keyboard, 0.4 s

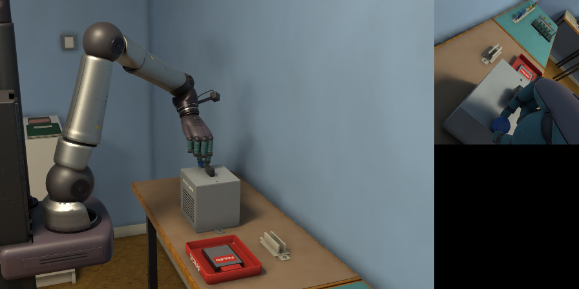R -36 492 1445, 0 100 0, 47 0 -88, 9, tips 16 30 124, 17 64 126, 6 44 69, -9 40 62, -21 40 56. Camera 1493, 0 29 96, 100 -1 0

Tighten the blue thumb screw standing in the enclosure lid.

> e21 x9 thumb 0 -6 3 index -1 5 2 middle 1 0 -4 ring -1 0 -3 little -1 2 -2
